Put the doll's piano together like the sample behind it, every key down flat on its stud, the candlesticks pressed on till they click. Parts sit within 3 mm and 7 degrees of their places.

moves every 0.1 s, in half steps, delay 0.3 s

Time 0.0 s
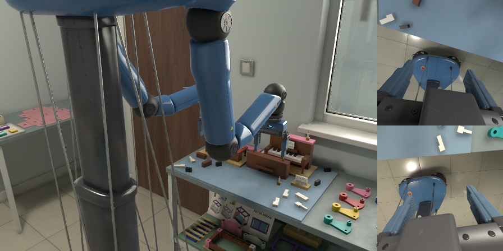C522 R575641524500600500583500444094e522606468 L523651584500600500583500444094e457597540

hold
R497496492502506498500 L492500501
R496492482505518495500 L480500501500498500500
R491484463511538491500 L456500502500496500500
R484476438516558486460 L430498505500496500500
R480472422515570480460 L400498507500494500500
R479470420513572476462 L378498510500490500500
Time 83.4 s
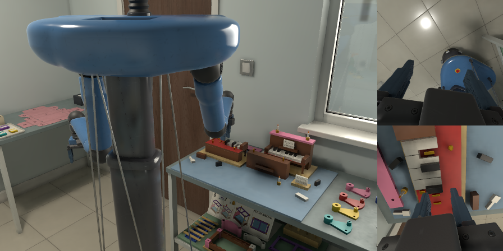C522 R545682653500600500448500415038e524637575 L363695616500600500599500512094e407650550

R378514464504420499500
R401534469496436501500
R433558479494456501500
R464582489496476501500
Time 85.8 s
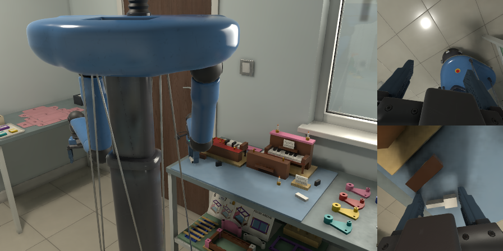C522 R505708641500600500535500406064e511644562 L363695616500600500599500512094e407650550

hold
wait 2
R502484500
R504468501500496500500
R513452506500482500500
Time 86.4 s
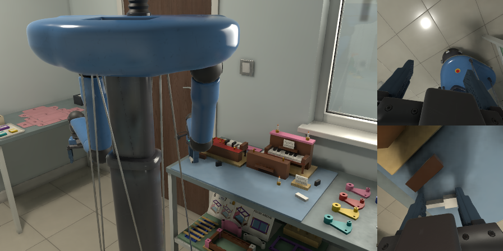C522 R505708641500600500535500406055e511644562 L363695616500600500599500512094e407650550

R524438511500468500500
R539434517500448500500
R552436523500430500500
R562438528500416500500
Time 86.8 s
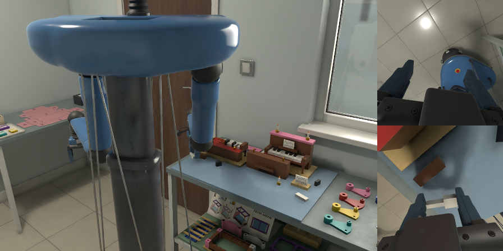C522 R507698642500600500547500412055e512644562 L363695616500600500599500512094e407650550

R568438529500410498500
R571440531504406497500
R569440533508406497500
R569448533507406495500
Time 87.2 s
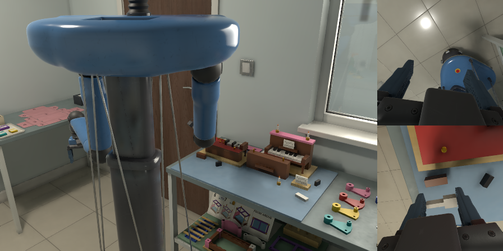C522 R521684648500600501589500454055e516641569 L363695616500600500599500512094e407650550

R569462531505406493500
R566490528496408497500
R564514524490412497500
R553528521492428499500
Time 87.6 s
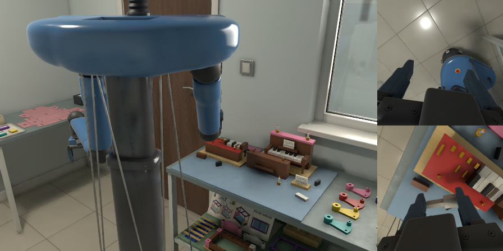C522 R536673655500600506597498524055e522637576 L363695616500600500599500512094e407650550

R539532517498446498500
R523532509500466498500
R511530505502482500500
R504522501
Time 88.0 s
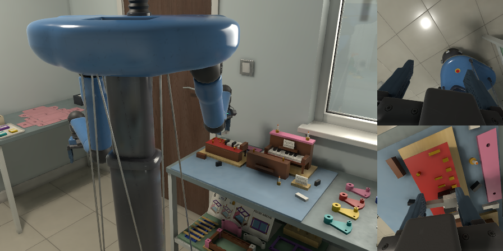C522 R548679660500600500570500571055e528631583 L363695616500600500599500512094e407650550

R500514500
R500508500
hold
R500500500
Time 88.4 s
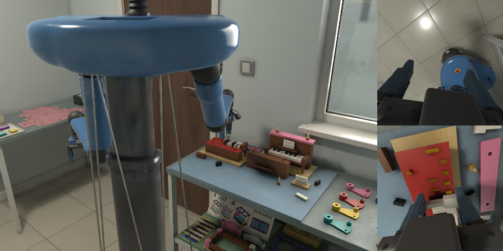C522 R549684660500600500564500576055e528631583 L363695616500600500599500512094e407650550

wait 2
R500502500500498500500
R498504500
R498508500
R500514500
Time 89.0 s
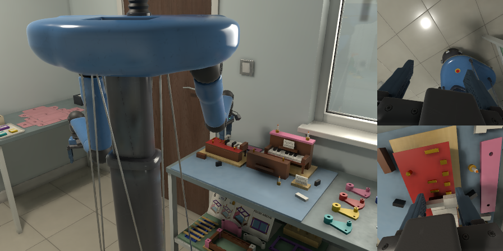C522 R549684660500600500564500577055e528631583 L363695616500600500599500512094e407650550

R500516498
R502516498
R502516498
R502514498
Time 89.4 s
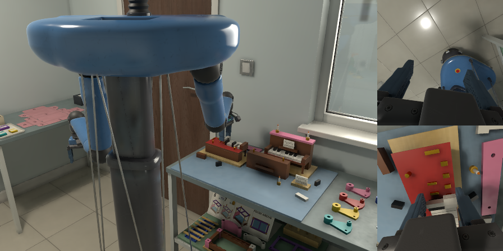C522 R549687660500600500564500577055e528631583 L363695616500600500599500512094e407650550

R500512500
R500508500
hold
hold
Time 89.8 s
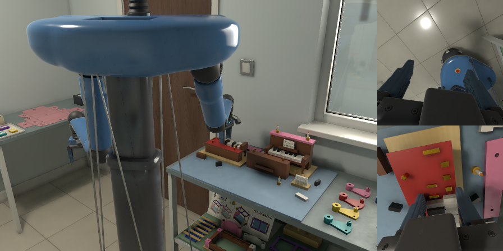C522 R549690660500600500564500577055e528632583 L363695616500600500599500512094e407650550

hold
R500500500500500500510
R500500500500500500507
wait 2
R500490498
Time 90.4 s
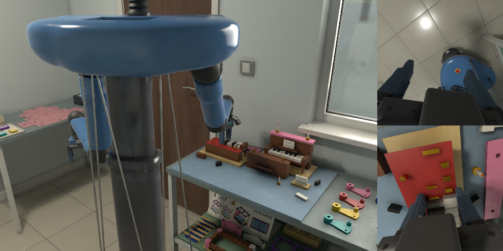C522 R549691660500600500564500577059e528632583 L363695616500600500599500512094e407650550

R502474498500502500500
R509450493500510500500
R522424481500522500500
R540408468506536499500
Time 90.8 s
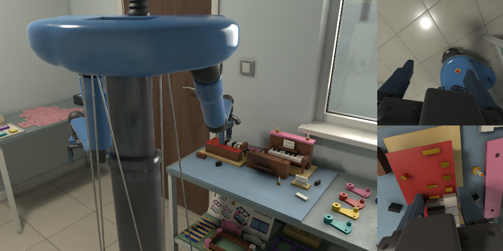C522 R549687660500600500565500576062e528632583 L363695616500600500599500512094e407650550

R557404456520554495500
R575414444527572494478
R590432432528584498500
R597456423524590501500
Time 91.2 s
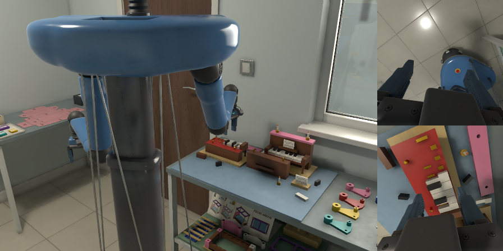C522 R557670654503600507583494556062e531635577 L363695616500600500599500512094e407650550

R598482420517592506500
R598498418513592508500
R598502418511590511500
R596502419509590511500
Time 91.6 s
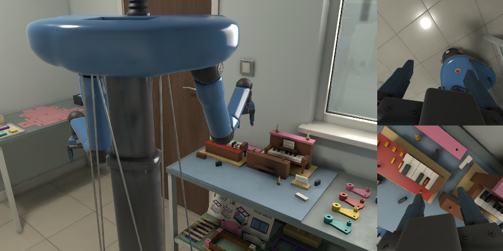C522 R578659638512597521599490492050e535640565 L363695615500600500599500512094e407650550

R596504417508590513500
R596514415504590516500
R594532415498590518500
R592546415495590521500
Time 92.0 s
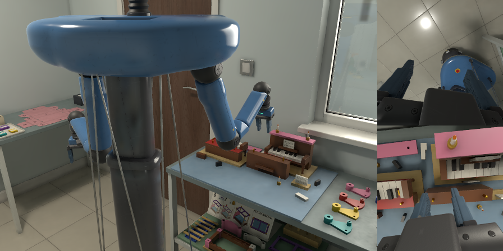C522 R601660617517597518565503424040e541642558 L363695616500600500599500512094e407650550

R590554416493592523500
R590558416493592523500
R590558416492594519500
R588556420494590513500
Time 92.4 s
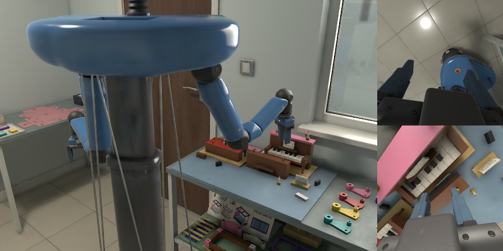C522 R621671598507600505500505400040e551638555 L363695616500600500599500512094e407650550

R585556426499584504500
R574556436500572500500
R558556450500556498500
R540556468500538498500
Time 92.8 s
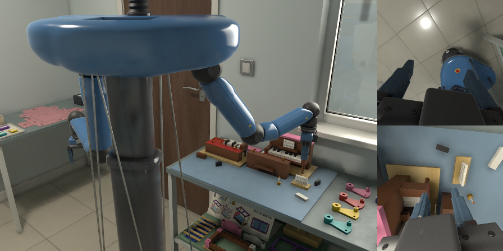C522 R638682582499600500444500417040e565631551 L363695616500600500599500512094e407650550

R522558483500522498500
R511550494500510498500
R504534499
R500518502
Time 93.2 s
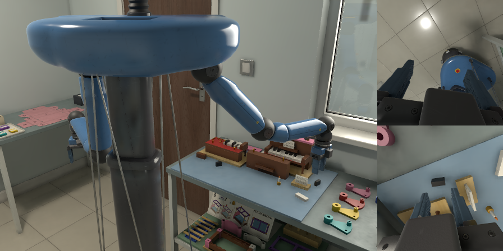C522 R647695574499600500421499439040e573626549 L363695616500600500599500512094e407650550

hold
hold
hold
hold
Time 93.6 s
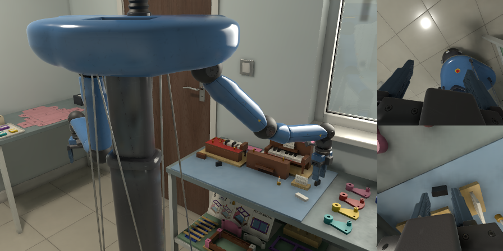C522 R648700574500600500420500440040e574625549 L363695616500600500599500512094e407650550

R500506500
R498510502
R498516502
R500520500
R500518500
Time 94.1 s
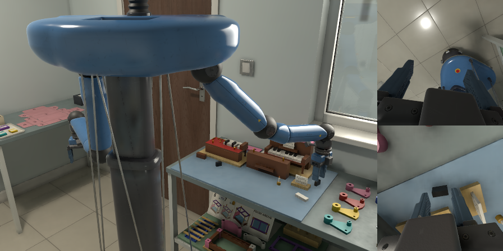C522 R648701574500600500420500440040e574624550 L363695616500600500599500512094e407650550

R500512500
hold
hold
R500500500500500500484
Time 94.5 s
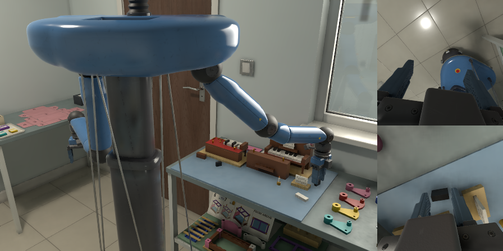C522 R648705574500600500420500440040e575623550 L363695616500600500599500512094e407650550

hold
hold
hold
hold
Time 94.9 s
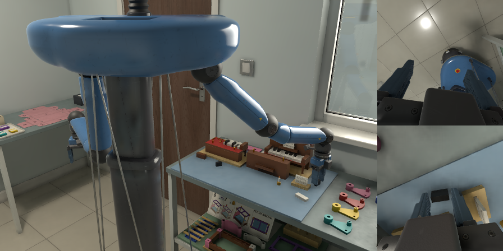C522 R648705574500600500420500440040e576623550 L363695616500600500599500512094e407650550

hold
hold
R500500500500500500493
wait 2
R500482500
R500462500
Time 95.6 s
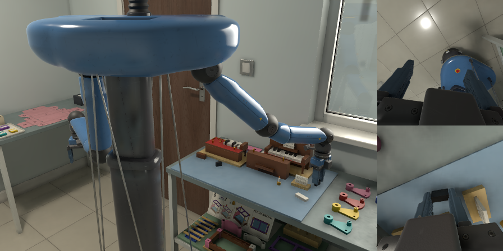C522 R648705574500600500420500440031e576623550 L363695616500600500599500512094e407650550

R498436500
R495414505
R478404515
R461406529500498500500
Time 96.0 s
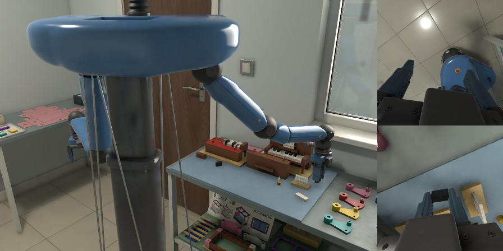C522 R648697574500600500420500440031e573626549 L363695616500600500599500512094e407650550

R438428551500494502500
R418450567500492502500
R404474581502492498500
R395492589503492494500
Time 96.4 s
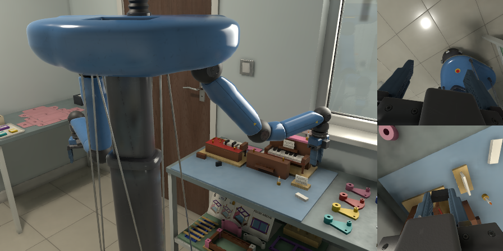C522 R640678581501600500421501439031e566631551 L363695615500600500599500512094e407650550

R389500591505492493500
R387502594505492495500
R389502591506490497500
R389500591506490499500
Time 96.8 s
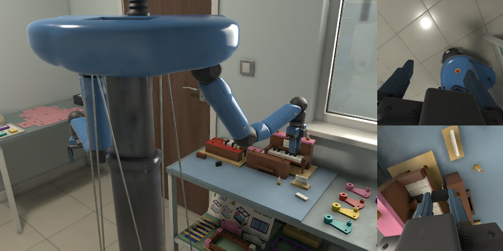C522 R618675600505600502425505434031e551638555 L363695616500600500599500512094e407650550

R389500591504492501500
R389500591503492504500
R391502589501492504500
R394502587499492504500
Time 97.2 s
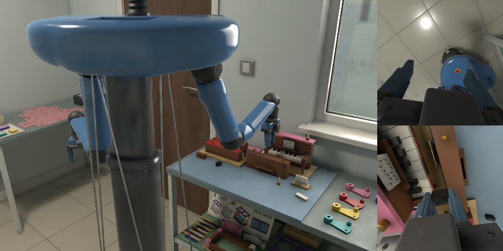C522 R594675620506600506430509429031e540641559 L363695616500600500599500512094e407650550

R409506573497492504500
R429514556495494505500
R452528537493496505500
R472536520493498505500
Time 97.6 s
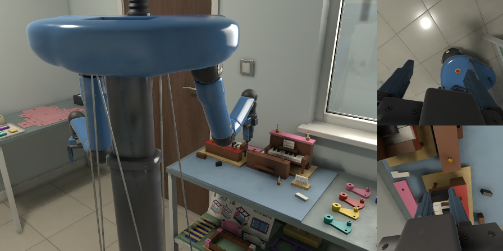C522 R569676639503600504435505425031e534640567 L363695616500600500599500512094e407650550

R489532508
R498520502
R500510500
hold
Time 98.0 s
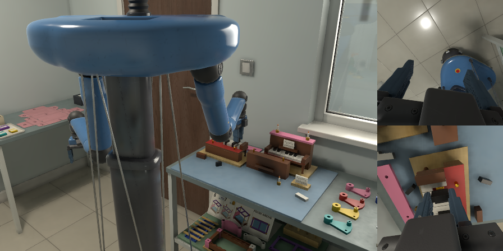C522 R564682644500600500435500424031e532638572 L363695616500600500599500512094e407650550

R500500500
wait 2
R500500500
R500502500500498500500
R498504500
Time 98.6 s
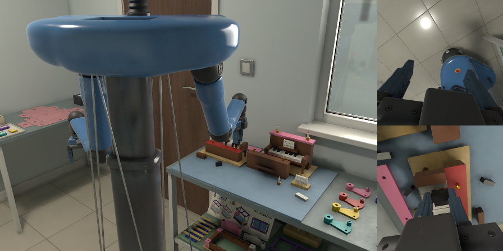C522 R564684644500600500435500424031e532638571 L363695616500600500599500512094e407650550

R498506500
hold
hold
hold
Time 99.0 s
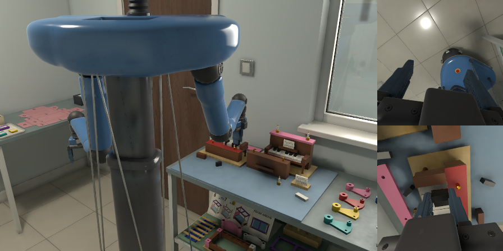C522 R564685644500600500436500423031e532638571 L363695616500600500599500512094e407650550

R502504500
R502508500
R500510500
R500510500
R500508500
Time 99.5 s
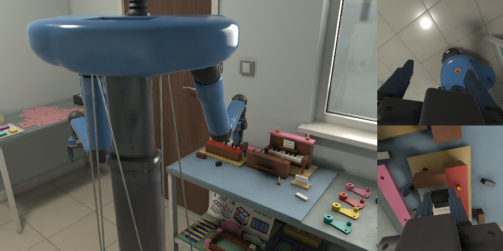C522 R564686644500600500436500423031e532638571 L363695616500600500599500512094e407650550

R500506500
hold
hold
R500500500500500500510
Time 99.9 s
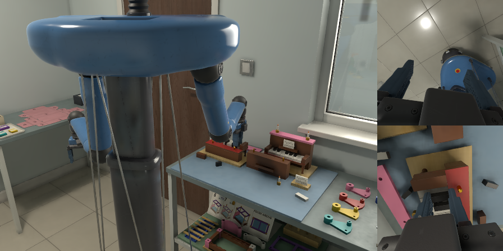C522 R564688644500600500436500423031e532638571 L363695616500600500599500512094e407650550

R500500500500500500507
hold
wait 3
R500498498
R500484498
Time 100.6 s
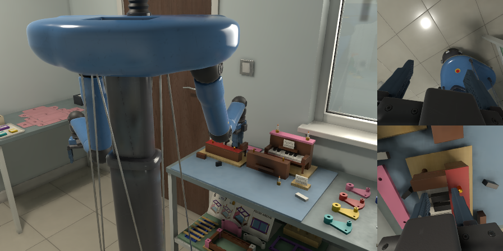C522 R564688644500600500436500423038e532638571 L363695616500600500599500512094e407650550

R500468500500500500526
R500454500
R500448500
R500458500
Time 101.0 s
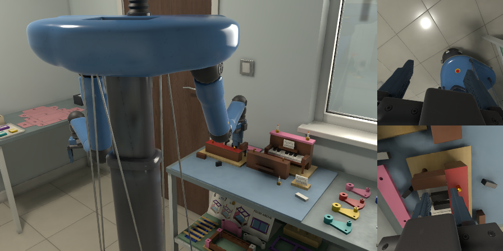C522 R564685644500600500436500423038e532638571 L363695616500600500599500512094e407650550

R500474500
hold
hold
hold
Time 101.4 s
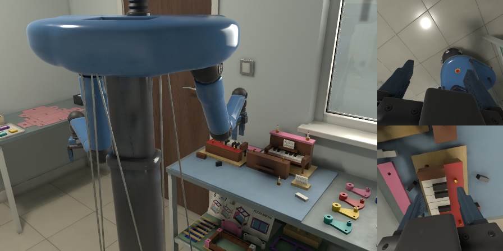C522 R564676644500600500436500423064e533637573 L363695616500600500599500512094e407650550

B502503505
B506511518
B510523536
B514533551
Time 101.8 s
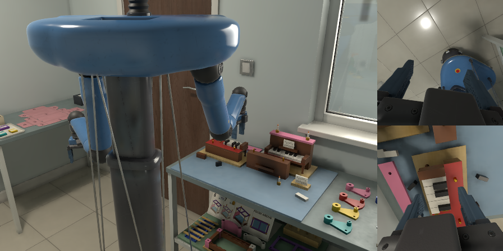C522 R563676645500600500436500423064e532637574 L362695615500600500599500512094e406650550

B517538558
B517538558
B514533552
R505498495 B510524538
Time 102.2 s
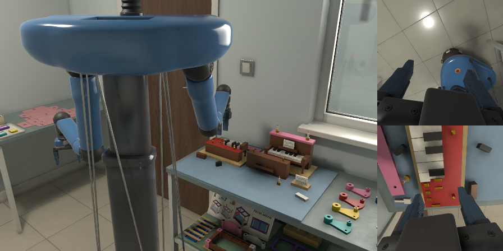C522 R533676666500600500448500415064e512637591 L338695609500600500597500526094e391650551

B505511520
hold
hold
hold
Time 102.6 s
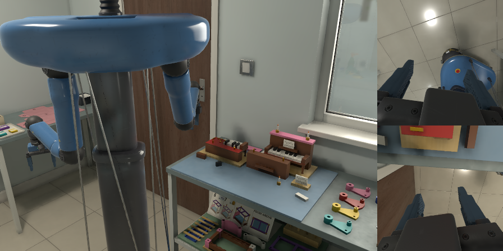C522 R503675681501600500458500409064e493637604 L317695601501600500593499537094e377650549

hold
R494498501
hold
hold
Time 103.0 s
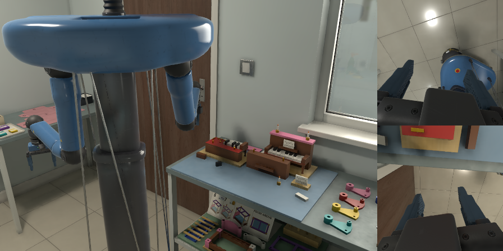C522 R506676680500600500458500409064e494637603 L320694600500600500593500537094e378650549

hold
hold
R502500500
R506496503500502500500
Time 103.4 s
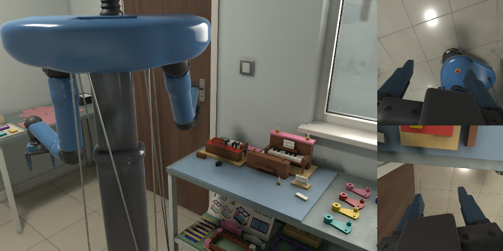C522 R505675680500600500458500409064e494637604 L318695601500600500593500537094e378650549

R519492508500506500500
R539486517500510500500
R560482524500514500500
R581484534500518500500
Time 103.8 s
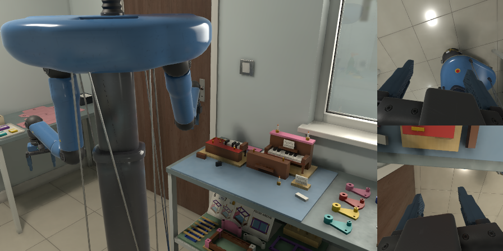C522 R507675681500600500456500410064e495636605 L318695601500600500593500537094e378650549

R598484540500524500500
R607482544500526500500
R609482546500526500500
R598482542502524498500
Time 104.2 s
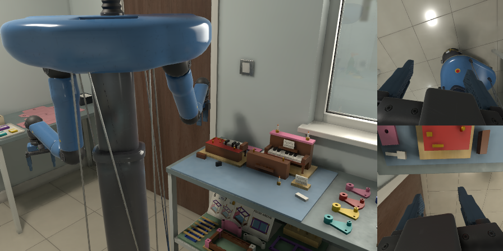C522 R524671688500600500444500417064e503629613 L319695601500600500593500537094e378650549

R583482533502520498500
R562482524502516500500
R543484517502510500500
R521490509500506498500
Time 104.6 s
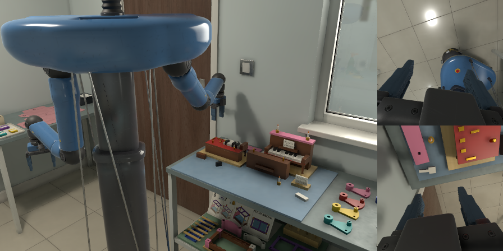C522 R546668696500600499430500428064e515615623 L319695601500600500593500537094e378650549

R507492505
R500496502
hold
hold
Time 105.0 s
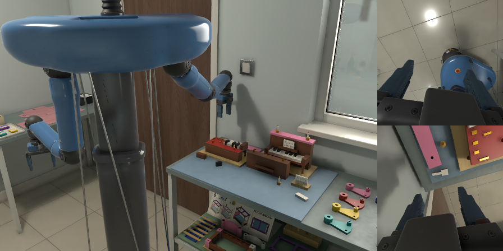C522 R552665699500600500426500432064e518608626 L319695601500600500593500537094e378650549

R500502500 L500502500
R500512500e500514500 L500512500e500512500
R500524500e500528500 L500524500e500526500
R500536500e500540498 L500536500e500538500
R500546500e500542500 L500546500e500542500
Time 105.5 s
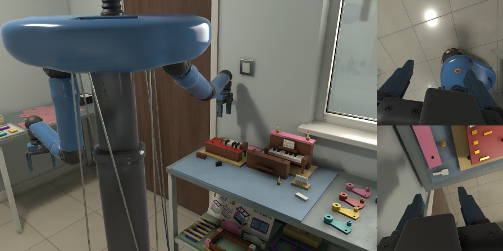C522 R552666699501600500426500432064e518609626 L319695601500600500593500537094e378651549

R500552500e500544500 L500552500e502542498
R500548500e500542500 L500550500e502542498
R500542500e500542500 L500542500e500542500
R500538500e500542500 L500538498e500542500
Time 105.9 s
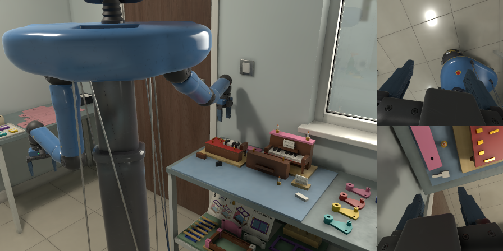C522 R552677699500600500426500432064e518618626 L319706601500600500593500537094e378660549

R500538500e500542500 L500538500e500542500
R500542500e500542500 L500544500e500542500
R500542500e500542500 L500542500e500542500
R500540500e500542498 L500540500e500542500
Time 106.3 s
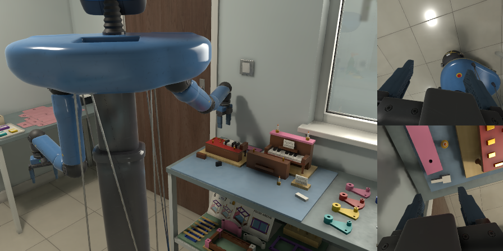C522 R552685699501600500426500432064e518627626 L319714601500600500593500537094e378669549

R500538500e500542498 L500538500e500542500
R500540500e500542498 L500540500e500542500
R500540500e500542500 L500540500e500542500
R500534500e500542500 L500534500e500542500
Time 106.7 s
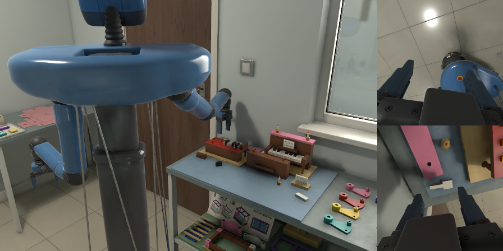C522 R552694699501600500426500432064e518637626 L319724601500600500593500537094e378679549

R500522500e500536498 L500522498e498534500
hold
hold
L500500500
